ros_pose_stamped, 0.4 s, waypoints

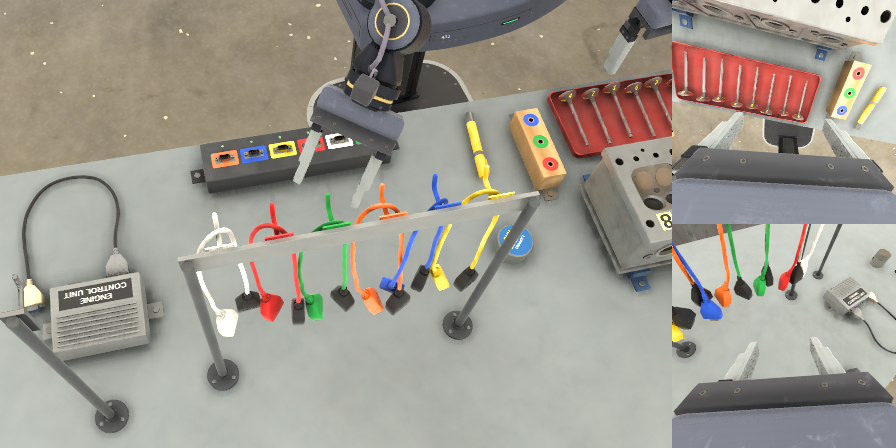R 522 -451 170, 47 -55 -69, -63 -75 17, 70. L 459 86 173, 0 0 -100, 0 -100 0, 110. Camera 951 -646 953, -42 21 -88, 35 94 5
right_pose: {position: {x: 0.5217, y: -0.4508, z: 0.1701}, orientation: {x: 0.875, y: -0.283, z: 0.334, w: 0.207}}
right_gripper: {position: 0.0702}
left_pose: {position: {x: 0.4588, y: 0.0856, z: 0.1727}, orientation: {x: -1.000, y: 0.000, z: 0.001, w: 0.001}}
left_gripper: {position: 0.1100}

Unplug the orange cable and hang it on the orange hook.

right_pose: {position: {x: 0.4905, y: -0.4425, z: 0.1750}, orientation: {x: 0.876, y: -0.284, z: 0.330, w: 0.206}}
right_gripper: {position: 0.0701}
left_pose: {position: {x: 0.4591, y: 0.0855, z: 0.1722}, orientation: {x: -1.000, y: 0.000, z: 0.001, w: 0.000}}
